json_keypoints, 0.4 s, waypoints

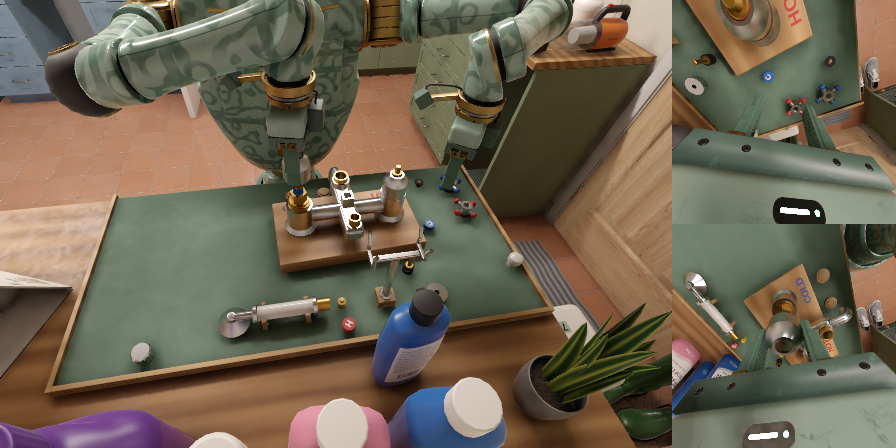R 461 3 1078, 1 1 -100, -97 24 0, 45. L 459 288 1032, 0 0 -100, -81 59 0, 54. Base. Camera 892 -19 1440, -63 13 -76, 17 98 3
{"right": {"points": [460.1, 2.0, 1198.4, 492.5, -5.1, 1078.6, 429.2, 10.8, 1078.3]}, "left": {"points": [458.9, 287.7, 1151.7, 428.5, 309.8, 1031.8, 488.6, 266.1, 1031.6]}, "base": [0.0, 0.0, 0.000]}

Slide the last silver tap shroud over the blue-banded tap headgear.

{"right": {"points": [460.3, 1.7, 1186.0, 490.4, -4.7, 1066.1, 431.5, 10.1, 1065.9]}, "left": {"points": [458.8, 287.5, 1151.8, 428.4, 309.6, 1032.0, 488.5, 265.9, 1031.7]}, "base": [0.1, 0.0, 0.000]}
